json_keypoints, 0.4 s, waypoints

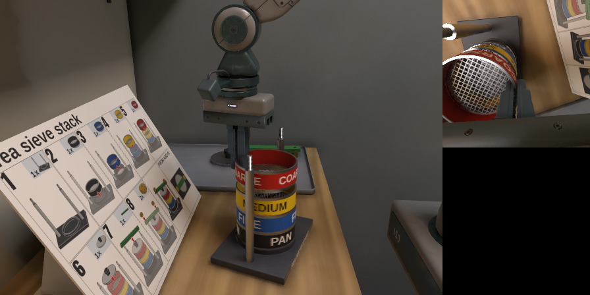R 464 -36 155, 0 0 -100, 95 -32 0, 3. Base. Camera 406 553 397, 14 -93 -34, -99 -14 -3
{"arm": {"points": [463.7, -35.6, 275.3, 453.3, -32.2, 155.2, 474.6, -39.4, 155.3]}, "base": [0.0, 0.0, 0.000]}

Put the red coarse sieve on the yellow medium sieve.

{"arm": {"points": [463.8, -36.0, 263.1, 454.5, -33.0, 143.1, 473.4, -39.4, 143.2]}, "base": [-0.1, 0.0, 0.000]}
